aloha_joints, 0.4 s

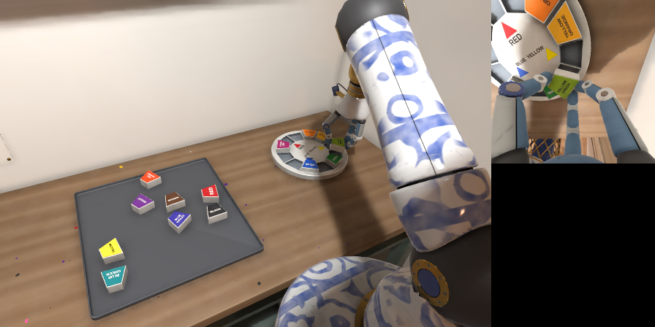R joints 9 55 -39 78 37 60 70, 535 -292 863, 0 1 -100, -56 -83 -1, 28, tips 0 -44 148, 9 5 148, -10 5 149. Torso joints 524. Base. Camera -7 309 1385, 69 -36 -63, -45 -89 3
[0.160, 0.960, -0.672, 1.360, 0.643, 1.046, 1.220, 0.20, 0.000, -0.044, 0.148, 0.009, 0.005, 0.148, -0.010, 0.005, 0.149, 0.524, 0.000, 0.000, 0.000]

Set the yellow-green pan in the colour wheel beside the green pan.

[0.158, 0.962, -0.669, 1.370, 0.646, 1.031, 1.215, 0.09, 0.000, -0.033, 0.146, 0.005, -0.003, 0.145, -0.006, -0.003, 0.146, 0.524, 0.000, 0.000, 0.000]
